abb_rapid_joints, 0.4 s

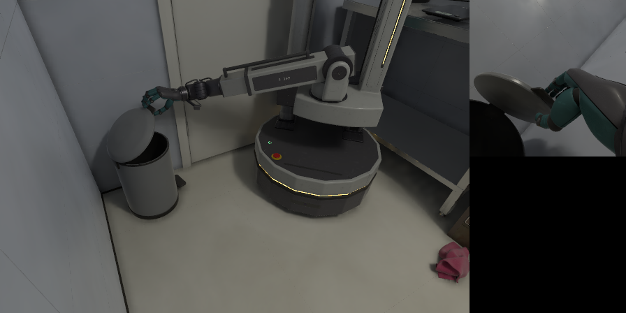R joints 77 76 90 -66 36 55, 340 -693 498, 52 -64 -57, 49 -33 81, 47, tips 15 16 122, 21 79 123, 4 79 123, -13 80 119, -28 81 106. Torso joints 162. Camera 1228 -55 1095, -74 -23 -64, -30 96 0
MoveAbsJ [77.3,76.1,89.8,-66.5,35.8,54.8], vmax, fine, tool0;
g_MoveTo 47.5;
Set_thumb [15.2,16.3,122.1];
Set_index [20.9,78.6,123.0];
Set_middle [3.8,78.9,122.8];
Set_ring [-12.6,79.7,119.5];
Set_little [-27.9,81.4,106.5];
Set_torso [161.5];

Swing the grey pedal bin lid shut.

MoveAbsJ [79.6,66.3,103.1,-53.9,44.0,41.4], vmax, fine, tool0;
g_MoveTo 47.6;
Set_thumb [15.3,16.1,122.1];
Set_index [20.9,79.1,123.0];
Set_middle [3.8,79.5,123.1];
Set_ring [-12.7,79.9,119.2];
Set_little [-27.9,81.4,106.7];
